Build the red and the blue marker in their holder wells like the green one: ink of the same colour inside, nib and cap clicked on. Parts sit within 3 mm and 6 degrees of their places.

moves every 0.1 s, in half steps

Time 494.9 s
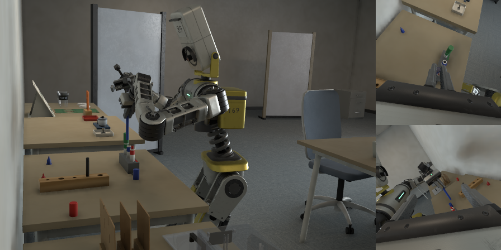C510 R428544741511507401406532492110e481578814 L438573691465574557586500552011e472564596

hold
hold
L500500500
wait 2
L498508524
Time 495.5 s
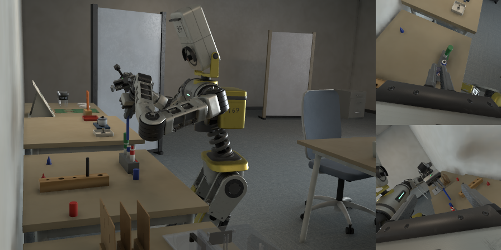C510 R428544741511507401406532492110e481578814 L438573691465574557586500552011e472564597

L496518550
L494526570
L494530577
L497530571
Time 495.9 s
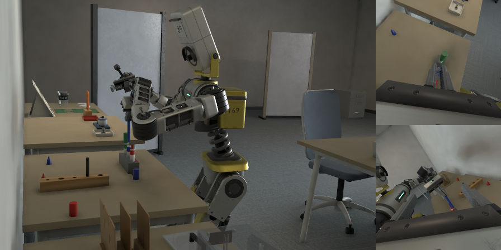C510 R428544741511507401406532492110e481578814 L438579707466575557586500552011e465566608

L496528559
L498526534
L499524512
L500522500
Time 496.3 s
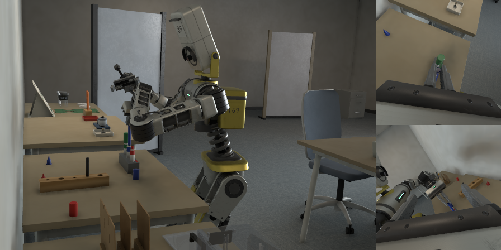C510 R428544741511507401406532492110e481578814 L437585713465574557586500552011e463569615

L500518498
L500510500
L500504500
hold
hold
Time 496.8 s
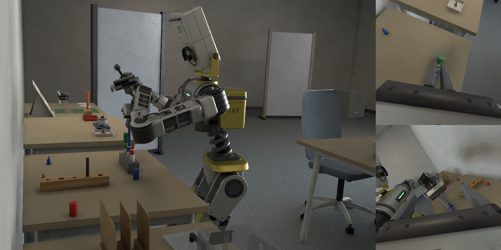C510 R428544741511507401406532492110e481578814 L437587713465574557586500552011e464571614

L500518500
L500538500
L500552500
L500558500
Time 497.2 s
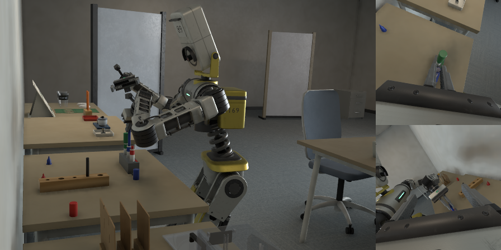C510 R428544741511507401406532492110e481578814 L437594713466574557586500552011e466575614

L498560500
L500558500
L500544500
L500528500
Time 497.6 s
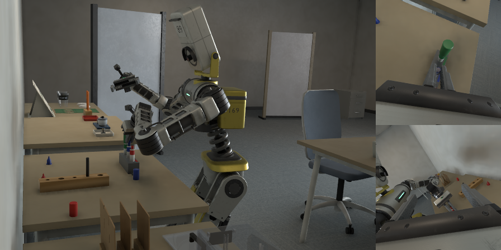C510 R428544741511507401406532492110e481578814 L437605713465574557586500552011e469581613

L500514500
L500506500500500500519
hold
hold
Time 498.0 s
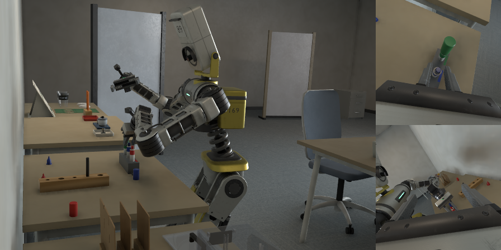C510 R428544741511507401406532492110e481578814 L437608713465574557586500552030e470582613

hold
hold
hold
hold
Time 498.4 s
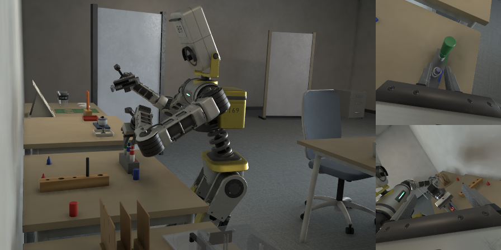C510 R428544741511507401406532492110e481578814 L437608713465574557586500552030e470582613

R483514494503506503460 L500480498
R464530485509514504460 L499462494
R447546479515522506460 L491456475500494500500
R434556474519528507464 L484458455500488500500
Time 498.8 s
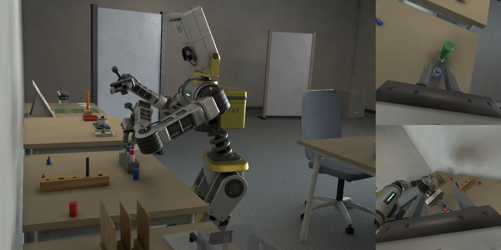C510 R421550739501513401405530503070e480578813 L436601711464574557585500553030e469579611

R428560473521530507500 L477464431499484498500
R426562474521532507500 L471470415499478498500
R426562474521532505500 L470476409498476500500
R426562474522530503500 L470478409498478500500
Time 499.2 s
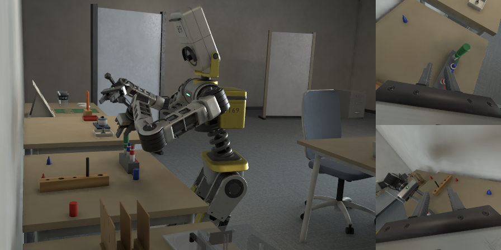C510 R405564733478528407407523529044e477577812 L431594694457575550576500565030e474574600

R426564474522530501500 L470478409499478498500
R426564474523532499500 L470478411499476498500e534472451
R425564476523532497500 L474480418498478500500
R425564476521530497500 L478482429498482500500
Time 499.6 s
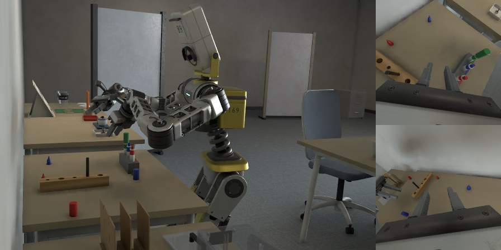C510 R389578727459543420416516552044e469577808 L424589674450576541564500577030e481569589

R425566476522530495500 L483488449498488500500
R425566476522532493500 L489492469500492500500
R425566476522532493500 L493496484
R425566476521530491500
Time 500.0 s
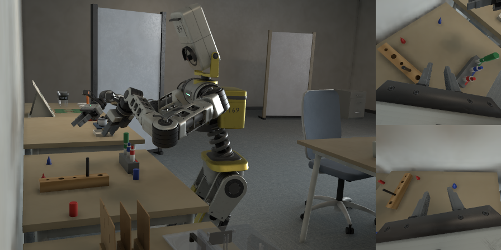C510 R372592722445557439431510571044e459580797 L422587666448576538558500581030e485567586

R427566477521530489500
R427566477520530486500
R427566477518530486500
R427568477518530486500
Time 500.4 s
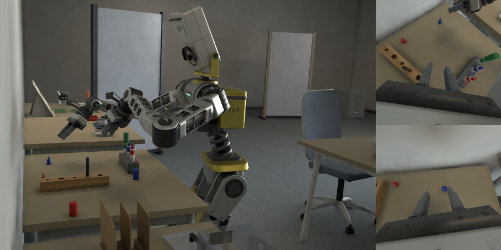C510 R356606717441570460448504585044e448581779 L421587666447576538558500581030e484567586

R435568478516528485500
R447564481513524487500
R468550488508516492500
R487534495
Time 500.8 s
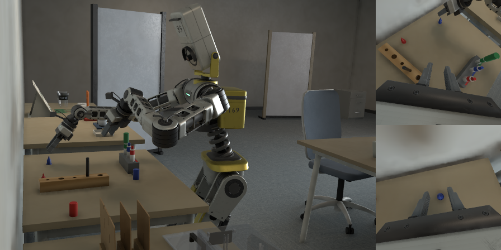C510 R345619713442578477463500593044e441577760 L421587666447576538558500581030e484567586

R496520499500502498500
R499510498
R500504498
hold
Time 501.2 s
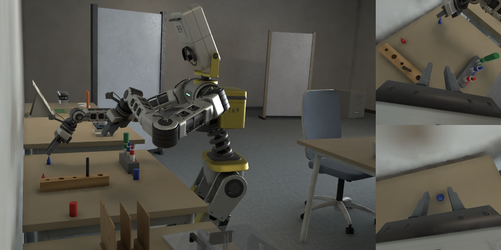C510 R344622713443579477464500593044e440577758 L421587666448576538558500581030e484567586

hold
hold
R500514500500502500500
R500528498
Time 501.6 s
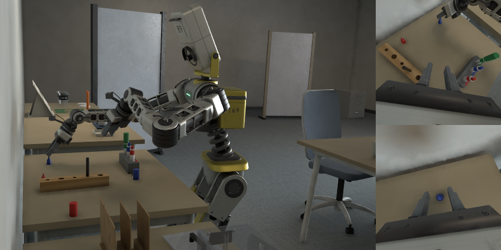C510 R344624713442579478465500594044e441578758 L421587666448576538558500581030e484567586

R501534496
R501534496
R500530498
R500522500
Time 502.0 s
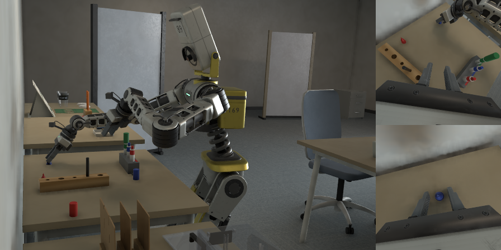C510 R344631713442579478465500594044e441579755 L421587666448576538558500581030e485567586

R500512500
hold
hold
R500498498500500500460
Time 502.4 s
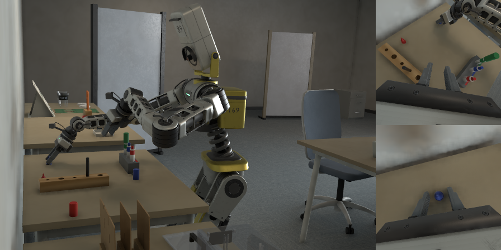C510 R345632713442579478465500594044e441580754 L421587666448576538558500581030e484567586

R500498500500500500460
R500498500500500500467
hold
R500500500
hold
R500498500
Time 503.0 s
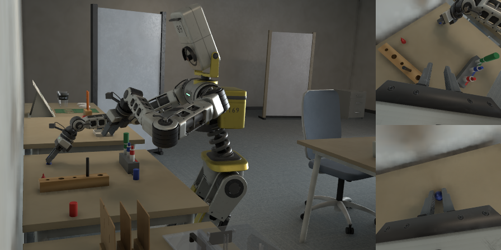C510 R345632713442579478465500594018e441580755 L421587666448576538558500581030e484567586

R504480501
R510460500500496500500
R533452502500484500500
R555452501500474500500e518518570
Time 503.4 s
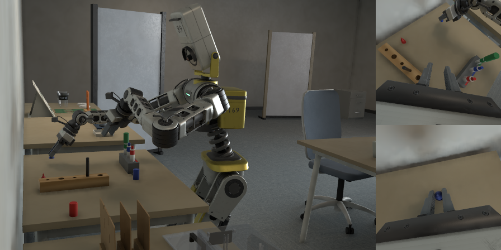C510 R350623713444579474457500590018e442580761 L421587666448576538558500581030e485567586

R571460503500468498500
R580466502500464498500 L500500500
R583470503500462500500
R583472503500462500500
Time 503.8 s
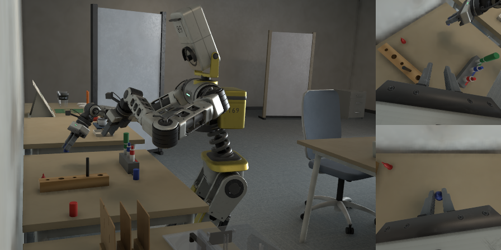C510 R367616713452579461435499576018e448583777 L421587666448576538558500581030e484567586

R582470503500464498500
R582470503500464498500
R582470503499462498500
R583472503499462498500
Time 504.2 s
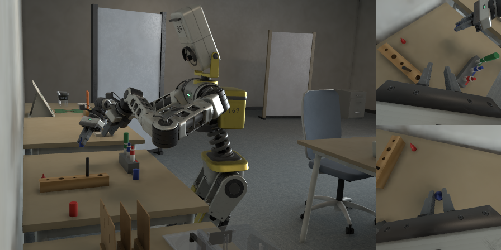C510 R385609714465579449417500556018e454581789 L421587666448576538558500581030e484567586

R583470505500462500500
R583470505500462500500
R583470505500462498500
R581468505499464498500
